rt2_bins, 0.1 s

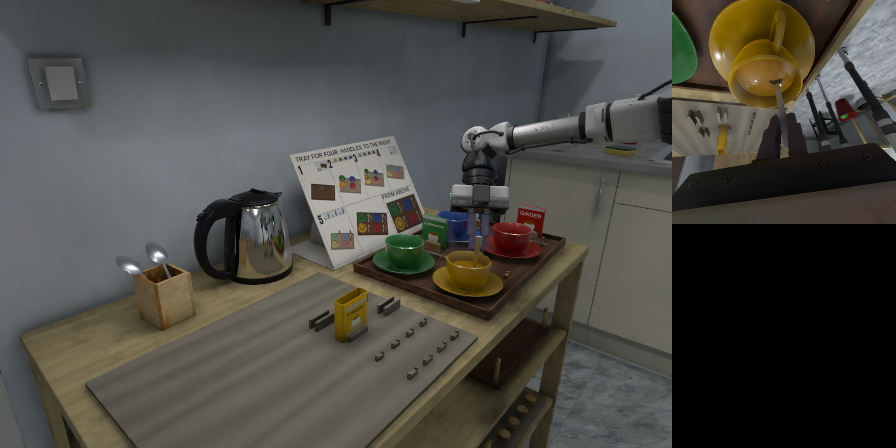R 692 -115 123, -44 37 -82, -64 -76 0, 10. Base. Camera 114 521 461, 83 -45 -34, -48 -88 -1

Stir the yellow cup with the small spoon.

0 136 129 128 128 128 128 255 128 128 128
